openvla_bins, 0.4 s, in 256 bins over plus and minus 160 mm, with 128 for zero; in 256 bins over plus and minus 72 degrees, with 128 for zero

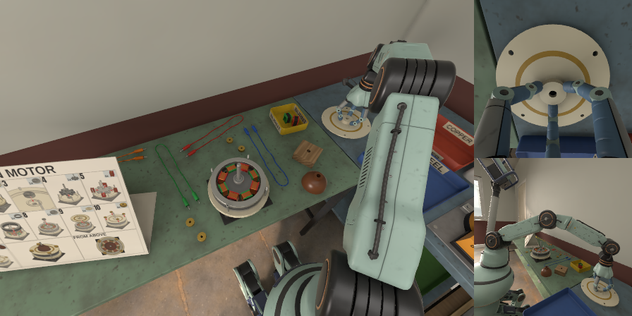R 459 -166 836, -1 58 82, 100 8 -4, 37, tips 0 -26 146, 22 13 145, -23 13 146. Base. Head -25 55. Camera 623, 0 -57 -82

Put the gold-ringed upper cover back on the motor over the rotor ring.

103 115 78 128 128 128 40 128 128 128 128 128 128 128 128 128 128 128 128 128 128
